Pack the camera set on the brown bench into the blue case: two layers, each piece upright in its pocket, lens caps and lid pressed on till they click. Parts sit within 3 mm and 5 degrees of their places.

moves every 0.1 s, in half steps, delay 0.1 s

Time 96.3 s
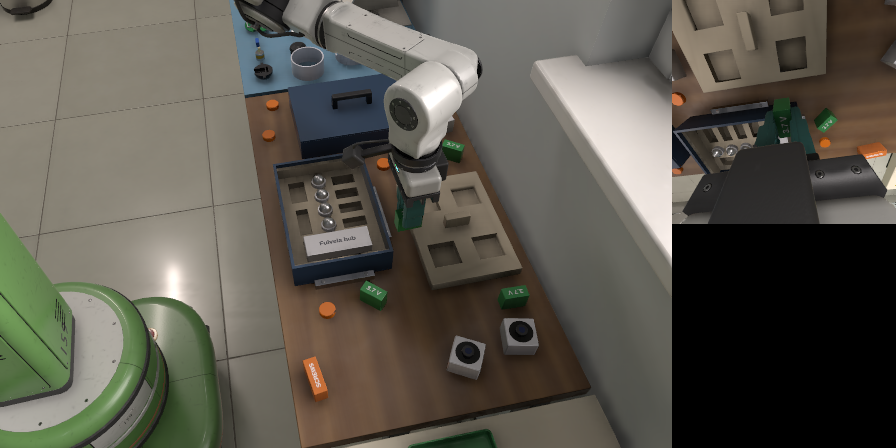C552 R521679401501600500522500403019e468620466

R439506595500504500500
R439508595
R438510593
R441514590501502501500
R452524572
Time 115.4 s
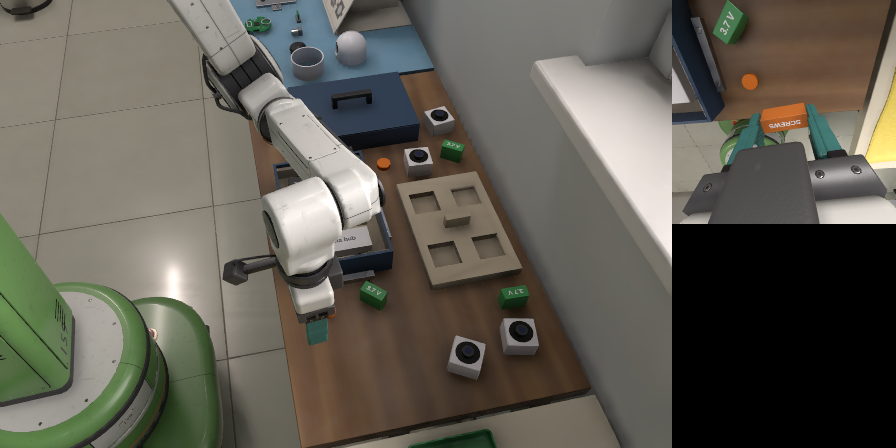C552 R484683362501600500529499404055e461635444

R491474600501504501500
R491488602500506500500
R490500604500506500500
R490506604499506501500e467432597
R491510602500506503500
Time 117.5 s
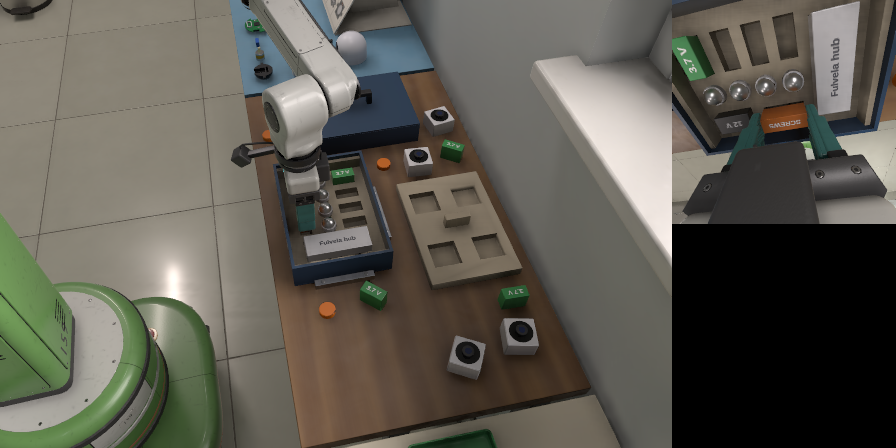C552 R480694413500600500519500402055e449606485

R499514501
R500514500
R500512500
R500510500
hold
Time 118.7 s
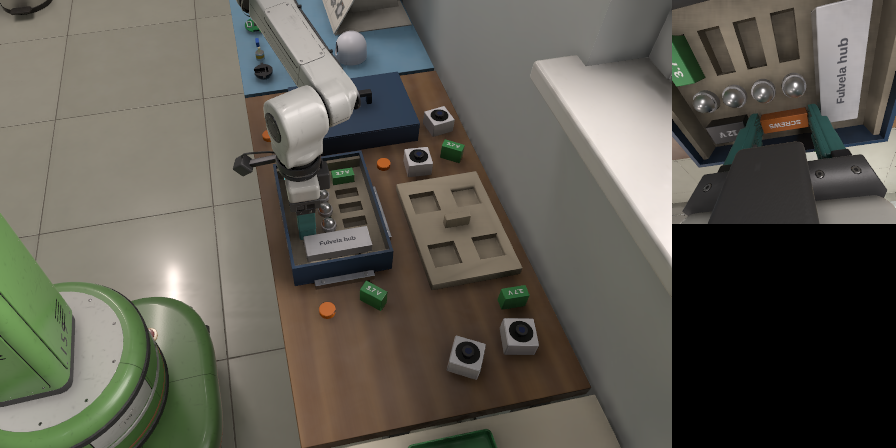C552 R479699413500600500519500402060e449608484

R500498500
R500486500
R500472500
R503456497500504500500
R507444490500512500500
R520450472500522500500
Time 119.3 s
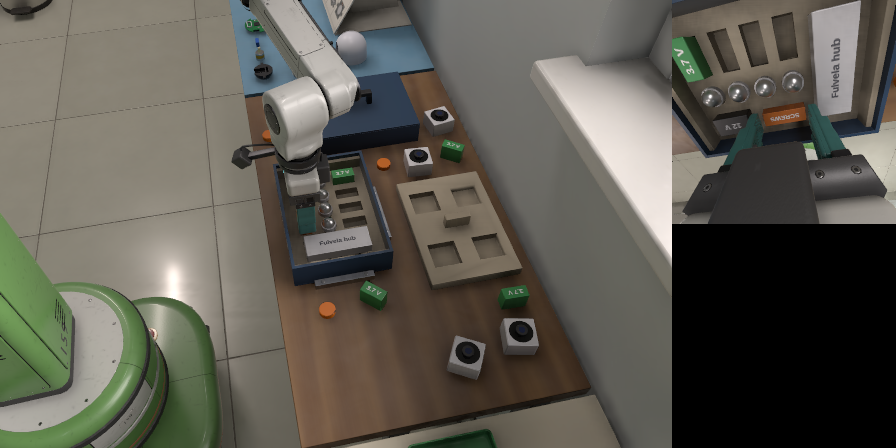C552 R480693413500600500518500402060e449606485

R534464453500530500474
R547476435500536500500
R555484426500538500500
R558494423500538500500
R558500423500538500500
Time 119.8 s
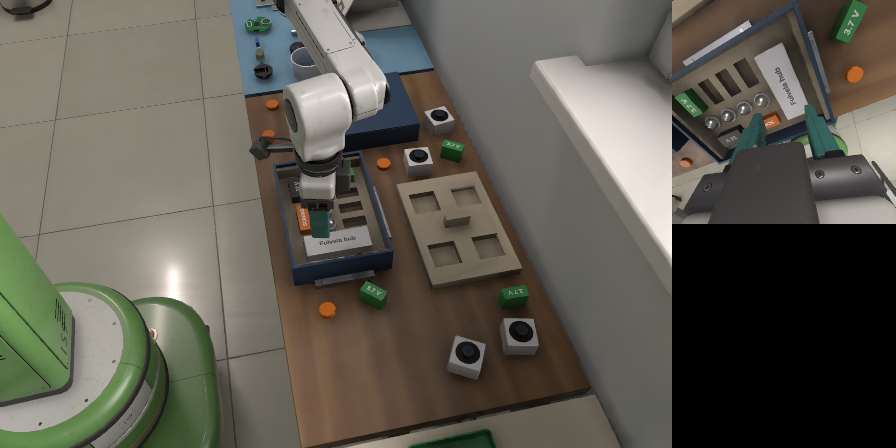C552 R490684400500600500490500400048e467609478

R558504423500540500500
R557510425500538500500
R549518436501534499500
R538522448499530499500
R525528469499524499500
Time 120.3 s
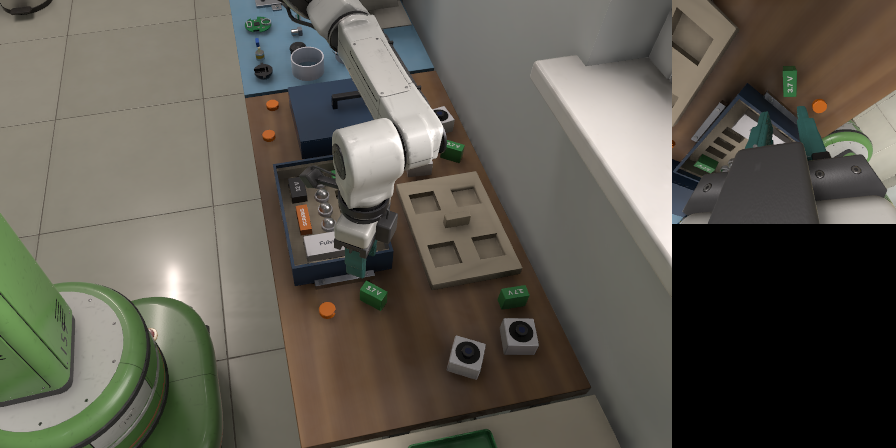C552 R504686380499600501457500410034e487614460

R515532484499516499500
R505528494499510499500
R500520497
hold
R500502500
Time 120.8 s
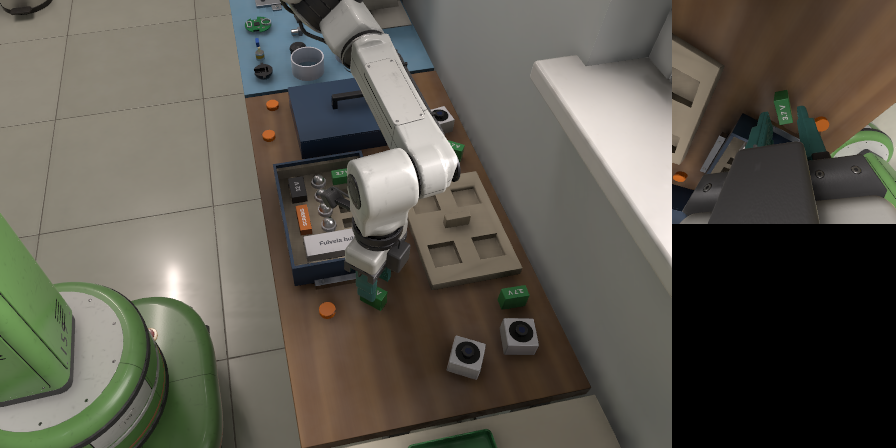C552 R508693376500600500445500417034e490615455

hold
hold
R500508500
R501518501
R500524500
R500524500
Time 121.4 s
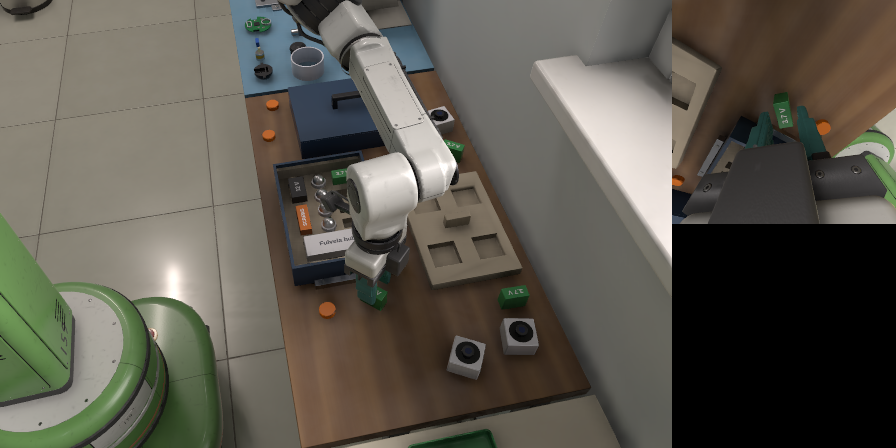C552 R508696376500600500445500417034e490616454

R500518500
R500512500
hold
hold
R500500500501498499466
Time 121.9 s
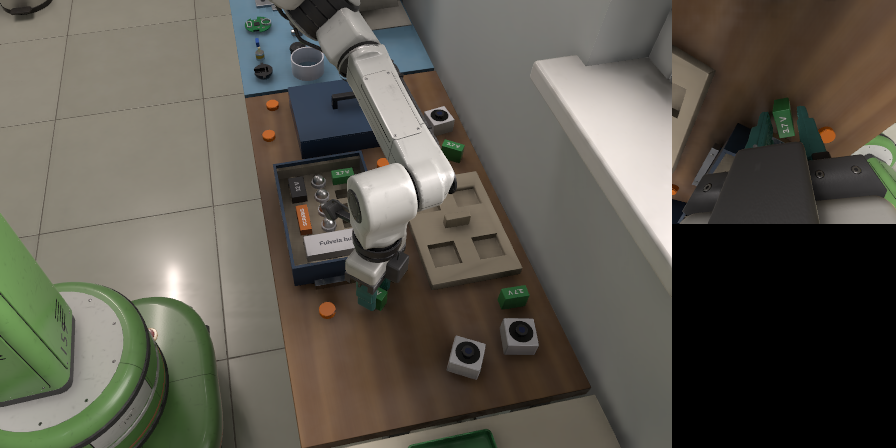C552 R508700376500600500445500417034e489617453

hold
R500500500500500500500
hold
hold
hold
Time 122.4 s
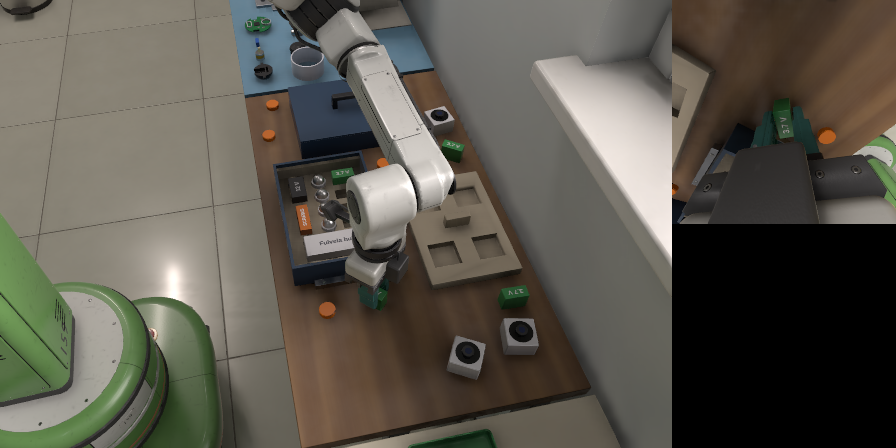C552 R508700376500600500445500416020e489617453

hold
hold
R499488501
R499474501500496500500
R498450509500488500500e504484517
R497432516500480500500
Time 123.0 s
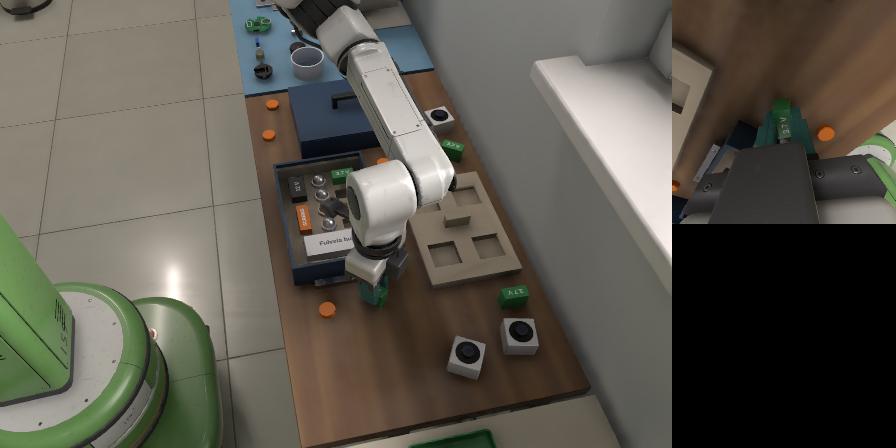C552 R508698376500600500446500416019e489617454

R495426533500474500500
R490432547501470501500
R488450570501468501500
R484470587500468500500
R481486599500468500500
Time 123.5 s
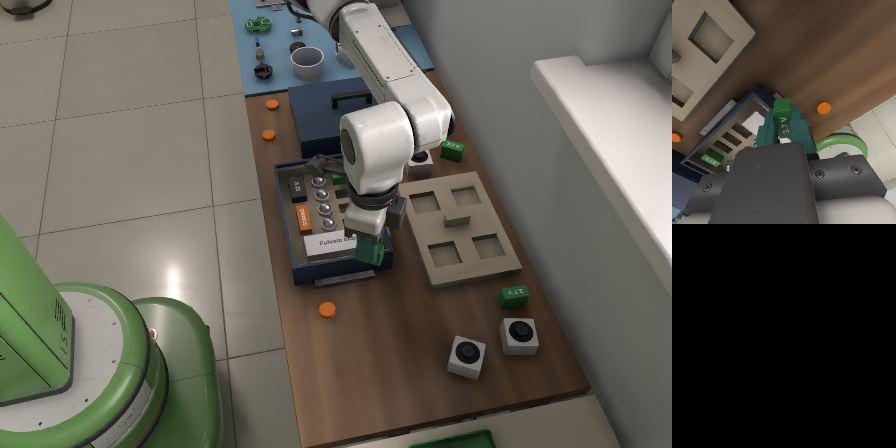C552 R506681386500600500468500405019e484611466

R480494600500468500500
R480502600501468501500
R481506602501468501500e420462560
R483512600500468500500e419462551
R481518593500470500500
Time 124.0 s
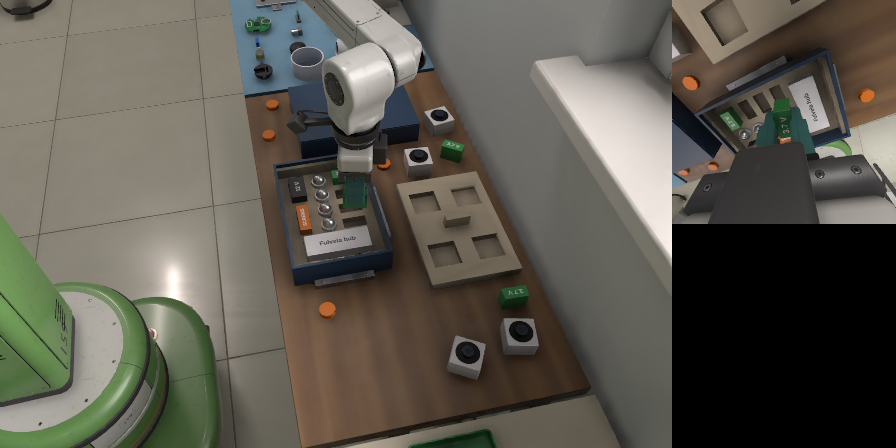C552 R501680416500600500500500400019e458601487

R485530570500474500500
R492540544500478500500
R497544521
R499538507500496500500
R500528500
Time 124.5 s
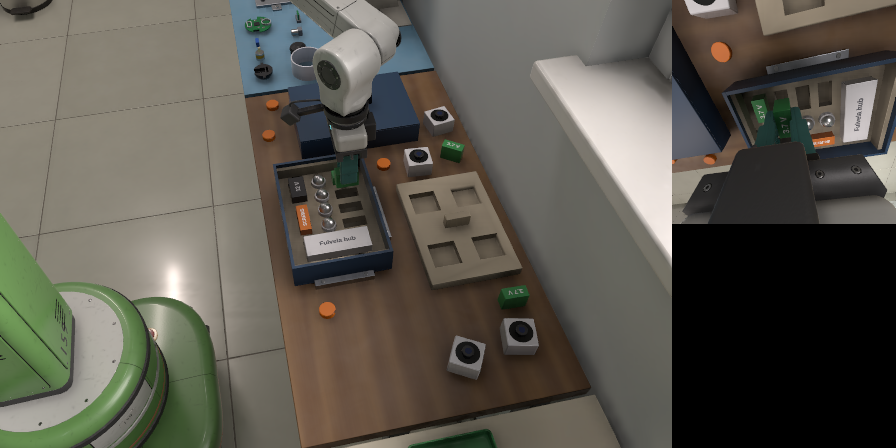C552 R498688429500600500518500402019e448600489

R499518501
hold
hold
hold
hold
R501504499
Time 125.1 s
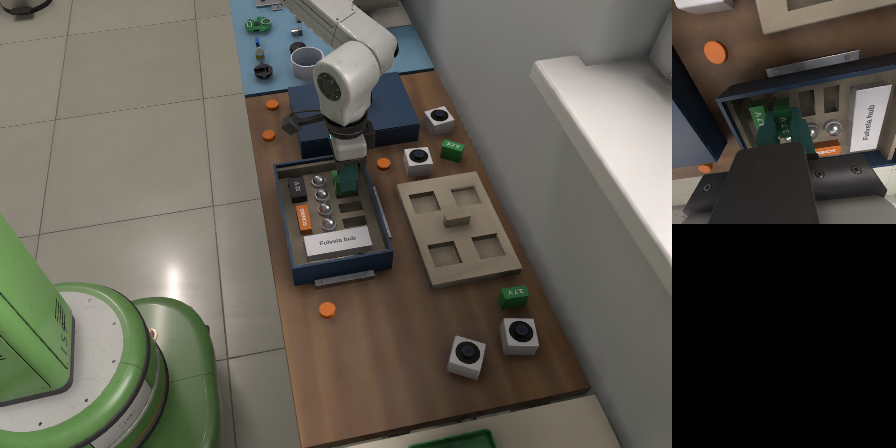C552 R498693430501600500519500402019e448602488

R501510499
R501512499500498500500
R500512500
R500514500
R499516499
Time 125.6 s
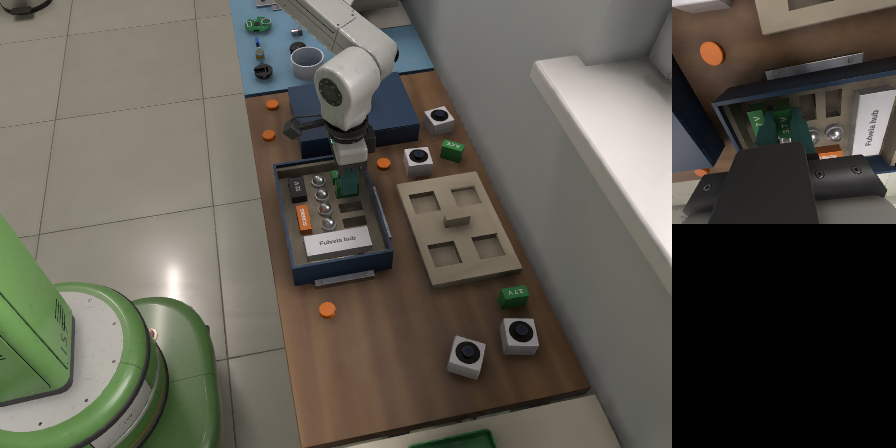C552 R498695429500600500520500402019e448604487

R499514499
R500510500
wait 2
R500500500500500500510
R500500500500500500505
hold
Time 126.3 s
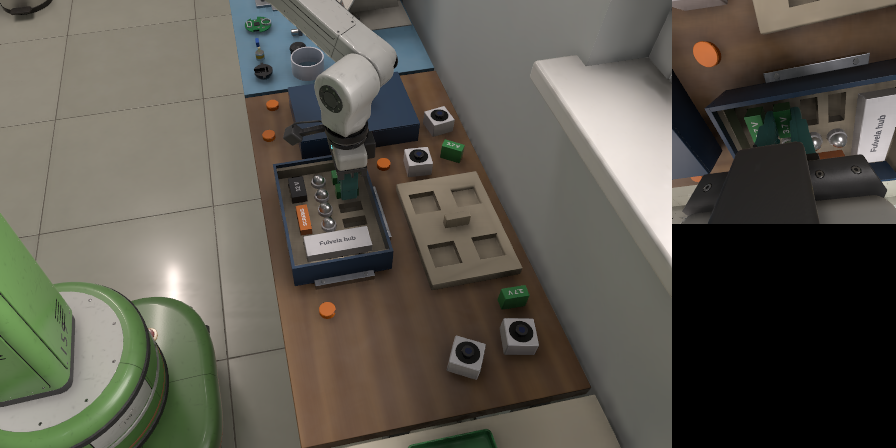C552 R498698429500600500519500402019e448605486

hold
hold
hold
R499498499
R500488500
R501474501
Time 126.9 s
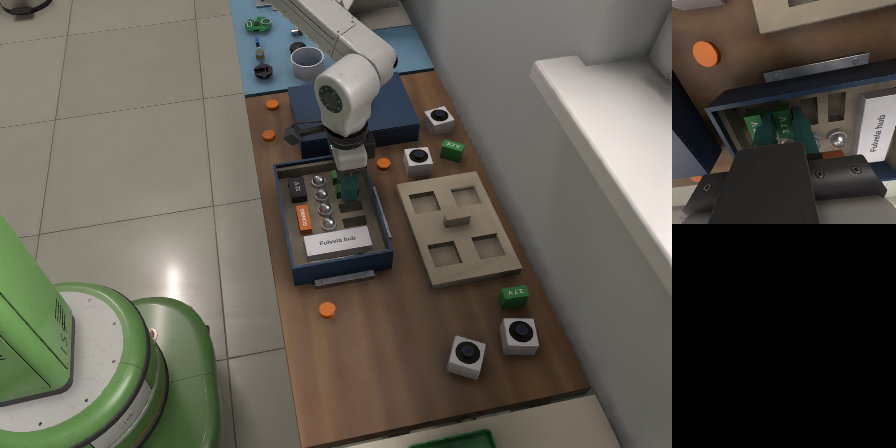C552 R498698429500600500519500402024e448605486

R506454503501506499500
R515442508501510499500
R539448519501518499500
R564464533500524497510
R585478544499528499500
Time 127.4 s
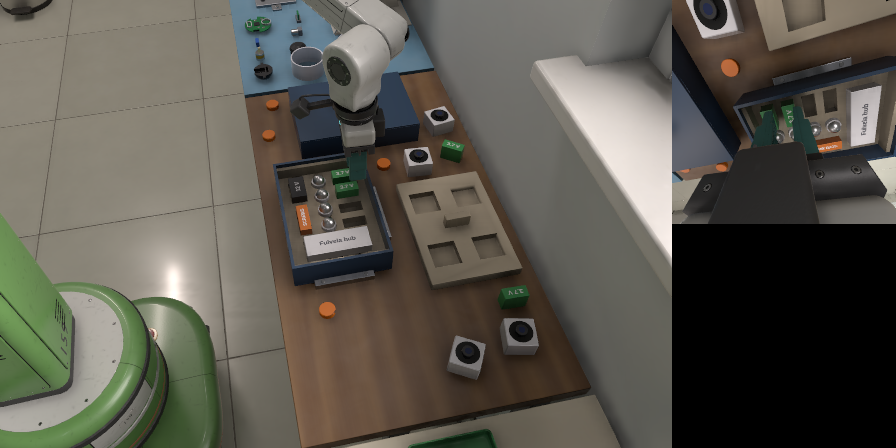C552 R504686432502600501509501400024e451599490

R593486549499528499500
R595496550500530497500e561470501
R595504550500530497500
R596514551500530497500
R595520547500528497500
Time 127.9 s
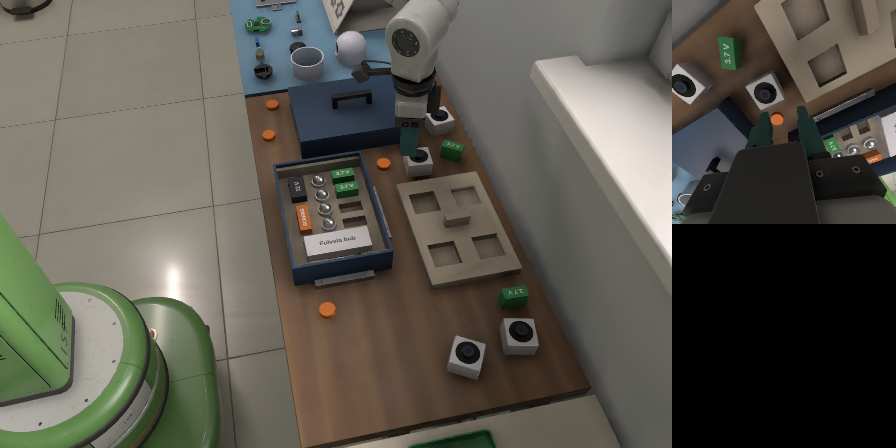C552 R529685445503600499483500402034e466591491

R583522542500526497500
R569524537500524494500
R551526527500520492500e525508484
R534526519501514490500
R519520512502510491500
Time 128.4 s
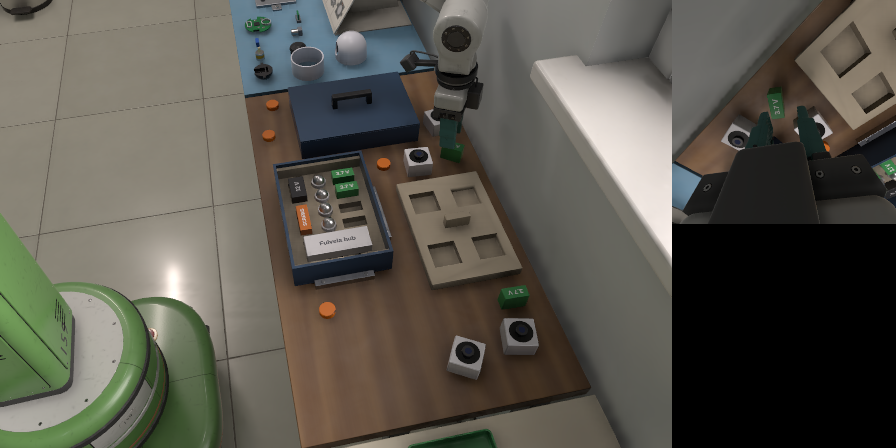C552 R548691455507600498462501408034e477592485

R509514505501506496500
R503508500
hold
hold
hold
R499508501
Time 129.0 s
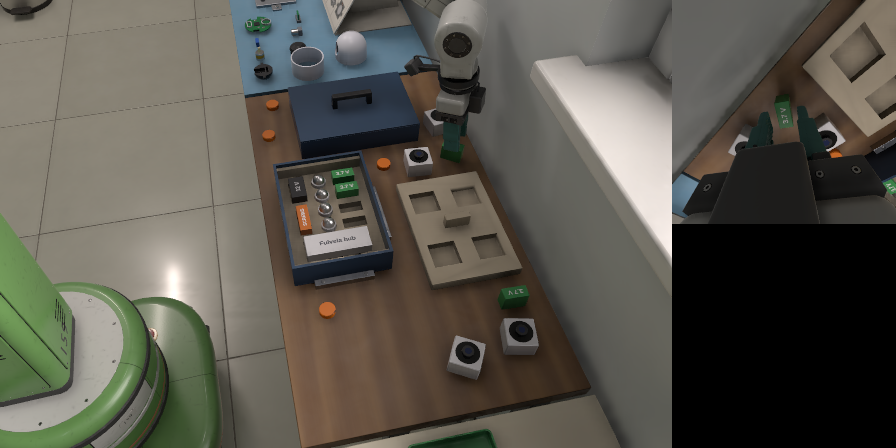C552 R550694456510600498458502409034e478594484

R496518502
R497524500499502504500
R499522501497502506500
R500516500499500504500
R500510500
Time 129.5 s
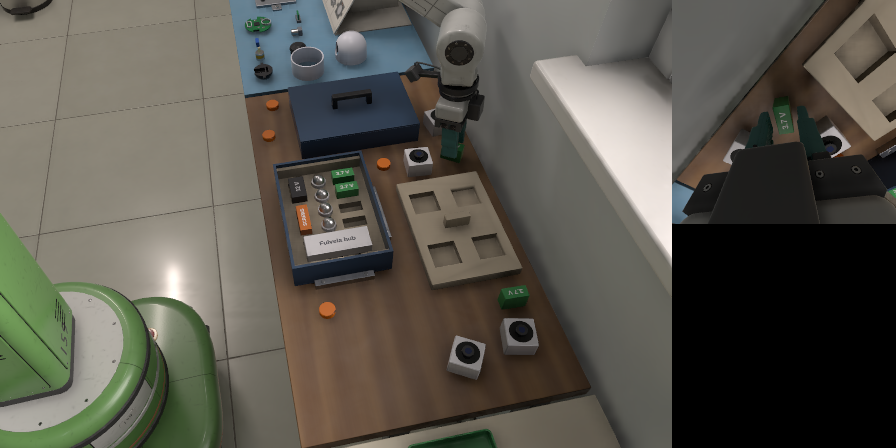C552 R549699456507600497458500409034e479597482

R500506500
R500502500
hold
R500498500500500500466
hold
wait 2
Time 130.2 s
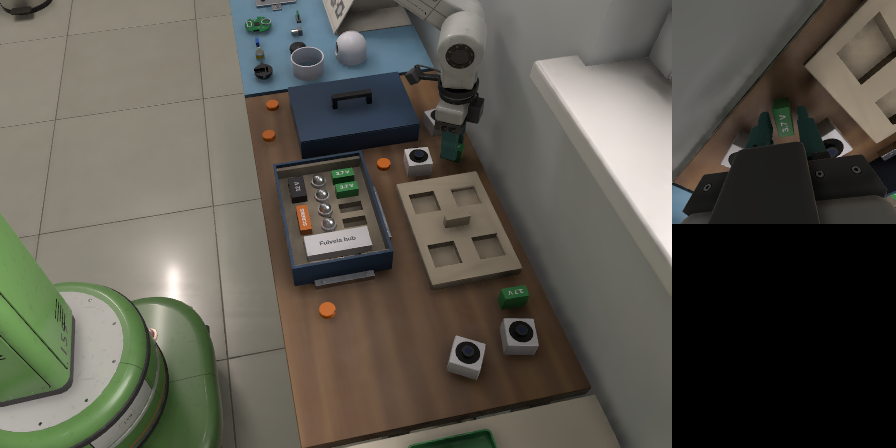C552 R549700456506600497458500409034e479598481

hold
hold
hold
hold
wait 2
R500488500
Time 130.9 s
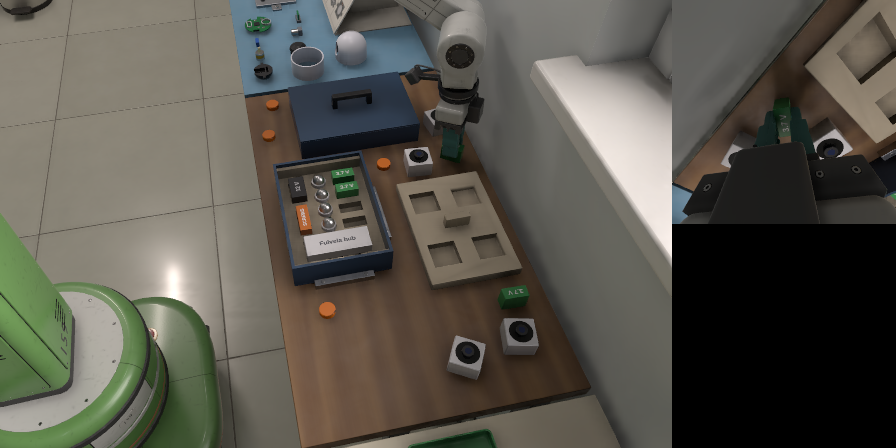C552 R549700456506600497458500409019e479598481

R499472499500496500500
R491448495500490500500
R479434487500482500500e483460531
R460434470500478500500
R440446457499476501500
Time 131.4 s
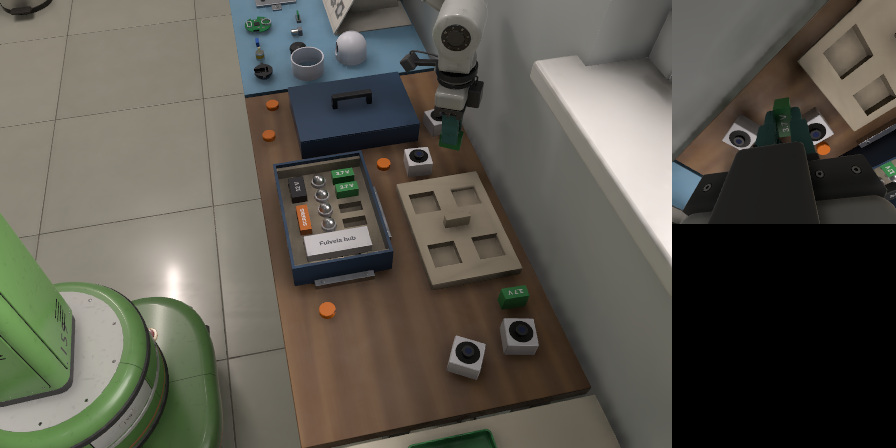C552 R545687453507600498469501405019e475590487

R423462445499476501500
R418474442499474501500
R415482439500474500500e460506512
R413486438500474500500e464510508
R413492438499474501500
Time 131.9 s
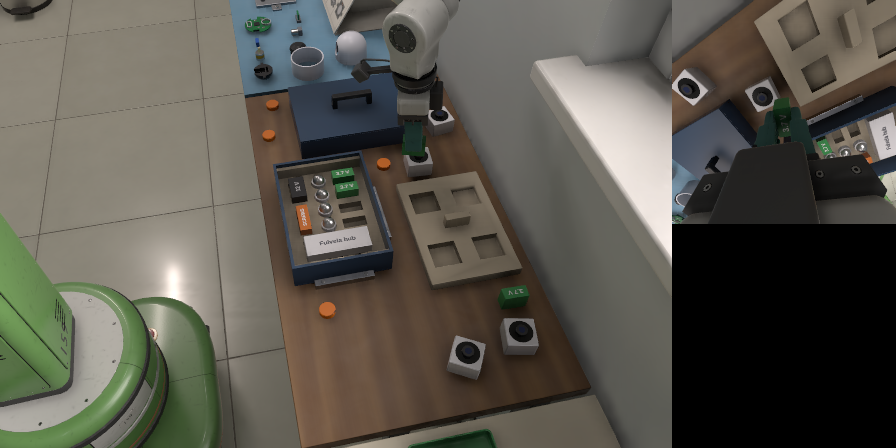C552 R526680440508600500489500401019e465590491

R413500438500474503500
R415510439500476503500
R420516442500476500500
R438528455500478500500
R457538470500482500500
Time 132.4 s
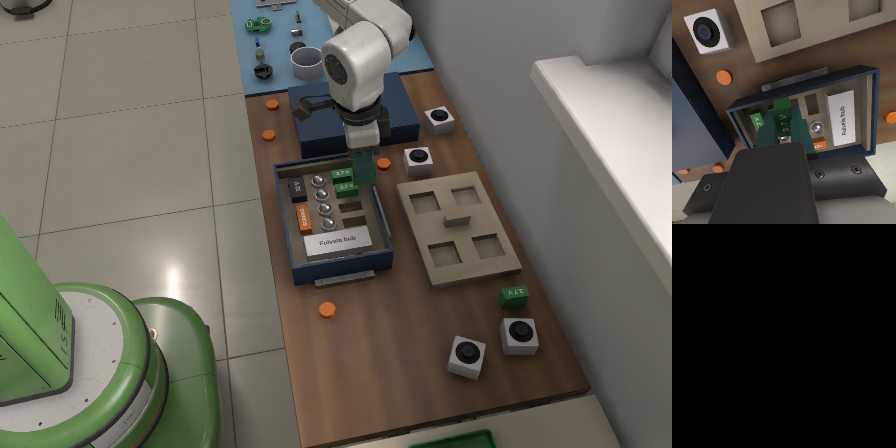C552 R504682424507600501512500401019e455598489

R478542486500490500500
R493540493500496500500
R499530499
R500518500
R500508500
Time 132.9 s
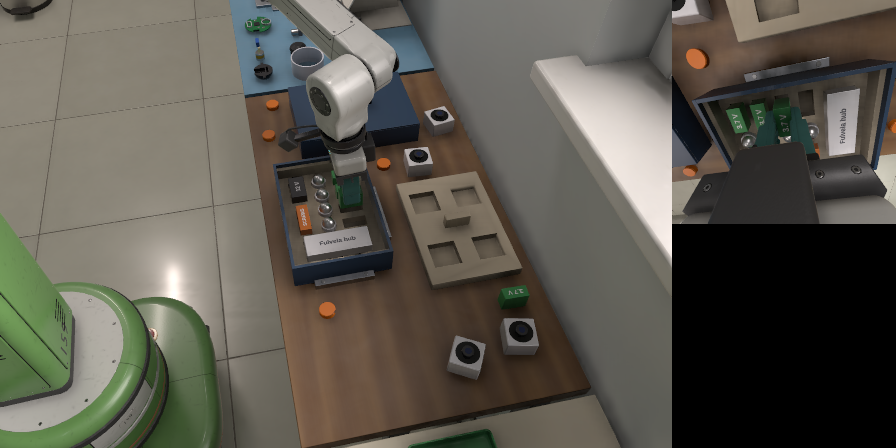C552 R500692421507600502519500402019e451606485

hold
hold
hold
R500504500
R500508500
R500510500
